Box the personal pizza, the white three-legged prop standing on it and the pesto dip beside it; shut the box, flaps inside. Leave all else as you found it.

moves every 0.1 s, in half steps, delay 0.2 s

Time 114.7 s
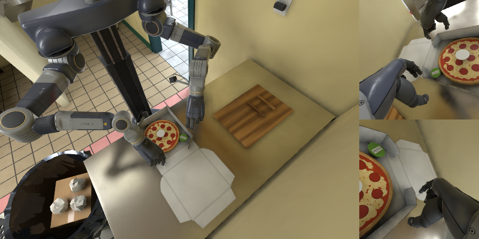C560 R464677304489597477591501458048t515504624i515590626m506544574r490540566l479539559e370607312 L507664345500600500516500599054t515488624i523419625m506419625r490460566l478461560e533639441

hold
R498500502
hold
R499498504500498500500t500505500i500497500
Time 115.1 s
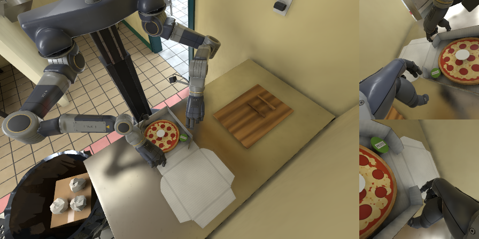C560 R464683304489597476591500458049t515502624i515590626m506544574r490540566l479539559e370611313 L506664345500600500516500599054t515488624i523419625m506419625r490460566l478461560e533639441

R501498508500488500500i500496500
R500498514500478500500t500505500i500496500
R498498514500476500500t500505500i500496500e492482501
R498498514500478500500t500505500i500496500
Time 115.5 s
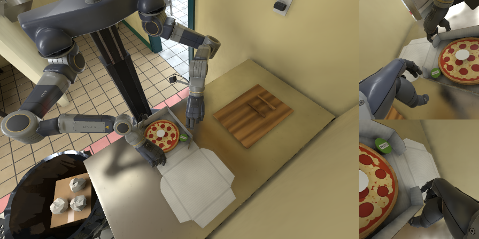C560 R464683305490597476593500464044t515507624i515587626m506544574r490540566l479539559e370611313 L506664345500600500516500599054t515488624i523419625m506419625r490460566l478461560e533639441

R496498513500478500500i500496500
R494498511500476500500t500499500i500496500
R494500511500476500500i500495500
R492500509500478500500
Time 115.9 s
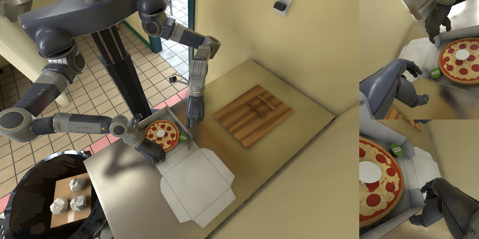C560 R463683307494596474598500479037t515511624i515583626m506544574r490540566l479539559e367607313 L506664345500600500516500599054t515488624i523419625m506419625r490460566l478461560e533639441

R492498509502478498500i500495500
R492498509502478498500i500495500
R491498507500480500500i500494500e500470502
R491500507500482500500i500494500e502472502
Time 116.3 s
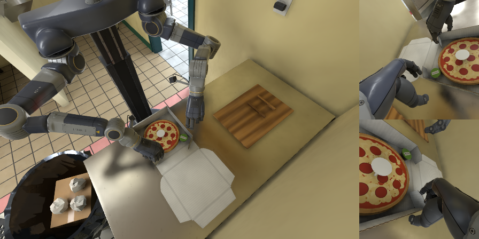C560 R462683309500597474600500499036t515509624i515577626m506544574r490540566l479539559e365603314 L506664345500600500516500599054t515488624i523419625m506419625r490460566l478461560e533639441

R493500507500482500500i500494500e504478501 Le504494501
R491500505500484500500i500494500
R491498505500484500500i500494500
R491500505500484500500i500493499
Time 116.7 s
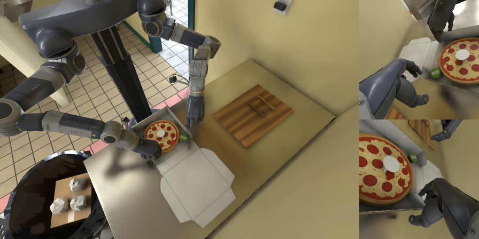C560 R461683310503597474599500513033t515509624i515571626m506544574r490540566l479539559e364598314 L507664345500600500516500599054t515488624i523419625m506419625r490460566l478461560e534638441

R491500503500486500500i500493499e494506501
R491500503500486500500i500494500e487512502
R491498503500486500500i500495500
R491498505502488500500i501495500
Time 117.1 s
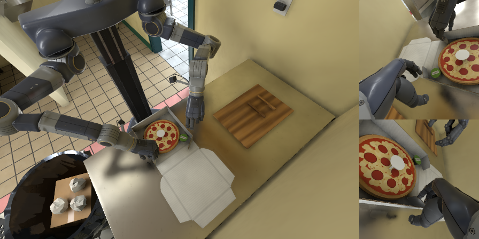C560 R459683310506597475597500524029t515509624i515564625m506544574r490540566l479539559e362597315 L506664345500600500516500599054t515488624i523419625m506419625r490460566l478461560e534638441

R491498503500488500500i501494500
R492498501500490500500i501494500
R494498501500492500500i500494500
R496500501i501493499
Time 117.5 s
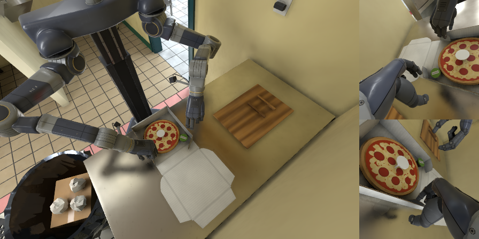C560 R457683310509597476594500534027t515509624i516558626m506544574r490540566l479539559e358602315 L506664345500600500516500599054t515488624i523419625m506419625r490460566l478461560e534638441

Rt500507500i501495498
Rt500513499i501491496m500500498r500500498l500500498
Rt501517498i502489494m500500497r500500497l501500497
Rm500500497r500500497
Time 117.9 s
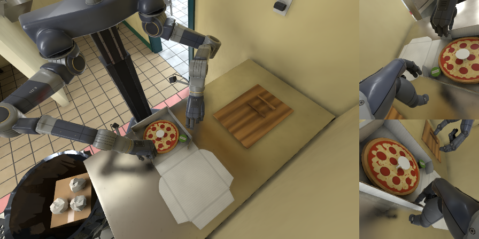C560 R457683310509597476593500536020t515513624i517552625m506544574r490540566l479539559e357604316 L506664345500600500516500599054t515488624i523419625m506419625r490460566l478461560e534638441

Rt501510498i502491497m500500497r500500497l501501497
Rt500507499m500500497r500500497
Rt500507499i501493499m500500497r500500497l500500498
Rt500509499i500492497m500500497r500500497l500500498
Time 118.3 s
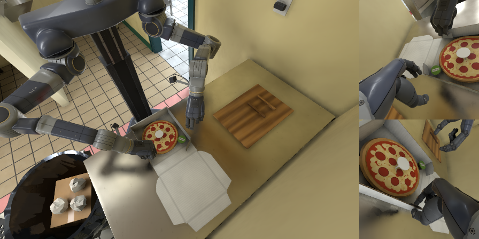C560 R457683310509597476593500536004t516525623i519544621m506544570r490540562l479539556e357604316 L506664345500600500516500599054t515488624i523419625m506419625r490460566l478461560e534638441

R498498502t500511498i500490496m500500497l500500498
Rt501514498i500490495m500500497r500501498l500501498
Rt501514497m500500497r500501498l500501498
Ri501489495m500501498
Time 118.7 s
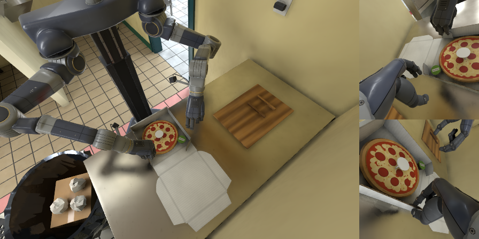C560 R457683310509597476593500536003t516525624i519543623m506544566r490540558l479540553e357604316 L506664345500600500516500599054t515488624i523419625m506419625r490460566l478461560e534638441

Rm500501498r499501499l500501499
R500500502
Rt501507499i501495498r500501500
Rt500501500i500501500m500499501r501499500l500499500
Rt500499500i499502501
Rt500498500i499503501
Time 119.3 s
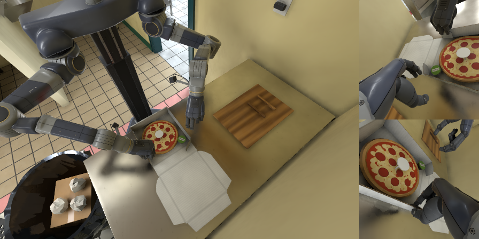C560 R457683310509597476593500536004t515524624i518544623m506544563r491541557l478541551e357604316 L506664345500600500516500599054t515488624i523419625m506419625r490460566l478461560e534638441

Rt500497499i499504501
Rt500493500i498513502m500500503r500500502l501500501
Rt500487500i497531501m500500506r499501505l501499503
Rt500481500i498534500m500500506r499500504l501499506
Rt500480500i499529500m500500505
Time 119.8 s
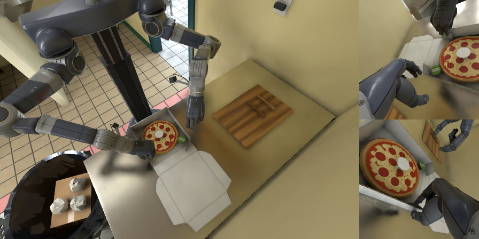C560 R457683310509597476593500536013t515519624i517551625m506544566r491540558l478540552e357604316 L506664345500600500516500599054t515488624i523419625m506419625r490460566l478461560e534638441

Rt500488500i500517500m500499504r500500502
Rt500497500m500500503r500500502l500500502
Rt500504500m500500502r500500502
Rt500506500r500500502l500500502
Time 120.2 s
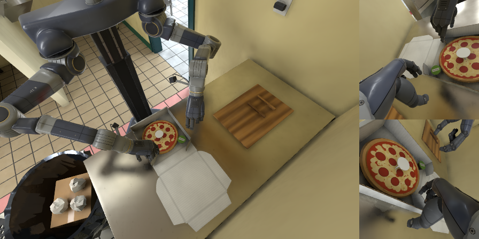C560 R457683310509597476593500536051t515499624i515587625m506543572r490540562l479539557e357604316 L506664345500600500516500599054t515488624i523419625m506419625r490460566l478461560e534638441

R504498503500502500500m500500501r500500502
R506498503500506500500r500500502
R506498503500510500500e519476495
R506498503500512500500t500501500r500500501
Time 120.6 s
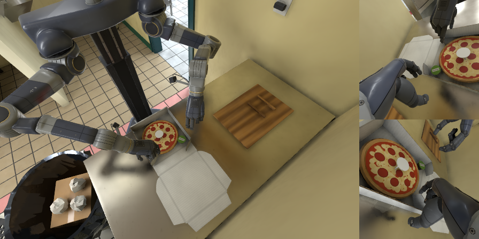C560 R457683310509597476594500535046t515504624i515588625m506543574r490540564l479539559e357604316 L506664345500600500516500599054t515488624i523419625m506419625r490460566l478461560e534638441

R506498503498512500500
R506500501498512500500
R508498501500514500500
R506500501500516500500
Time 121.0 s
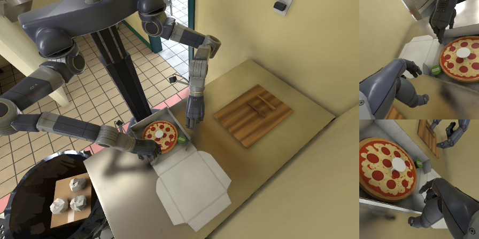C560 R459683310507597475597500526045t515505624i515588625m506543574r490540566l479539559e361598315 L506664345500600500516500599054t515488624i523419625m506419625r490460566l478461560e534638441

R506498501500516500500e531472499
R506498501500516500500
R506498501500516500500e521496498
R506498499500518500500
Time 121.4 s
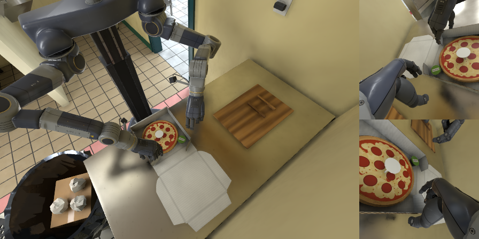C560 R460683310503597475599500515045t515505624i515588625m506543574r490540566l479539559e367591315 L506664345500600500516500599054t515488624i523419625m506419625r490460566l478461560e534638441

R506500499500518500500
R507500497500520500500
R507498495498520500500
R507498495498522500500e509524495
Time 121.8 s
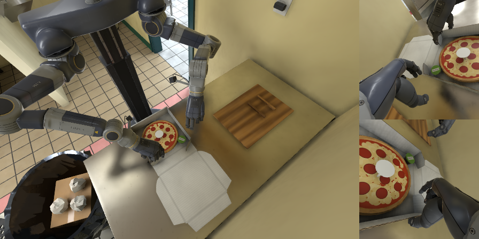C560 R462683309500597475600500501046t515505624i515588625m506543574r490540566l479539559e368593314 L506664345500600500516500599054t515488624i523419625m506419625r490460566l478461560e534638441

R507498495500522500500
R507498495500522500500
R505498493498524500500t501502500
R501500492498522500500
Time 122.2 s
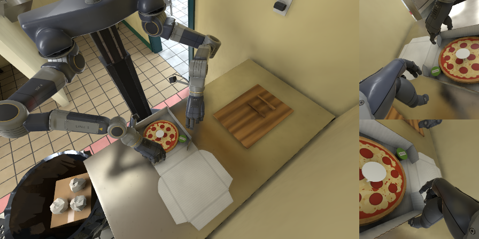C560 R463683308496597475599500486046t514504624i515588625m506543574r490540566l479539559e369598313 L506664345500600500516500599054t515488624i523419625m506419625r490460566l478461560e534638441

R501498492500518500500
R501478494500514500500
R501442496e497456504
R498436486498492498500
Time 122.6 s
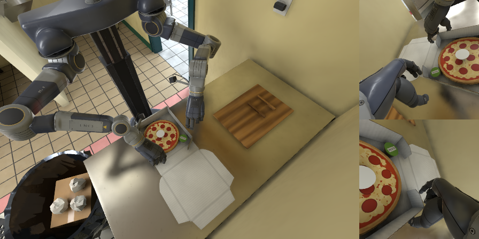C560 R464682305492597476595500469045t515505624i515588625m506543574r490540566l479539559e371603312 L506664345500600500516500599054t515488624i523419625m506419625r490460566l478461560e534638441

R500462467495478493500
R500488453492470488500t500499500
R497500445490468488500
R497502449492470488500e491484505
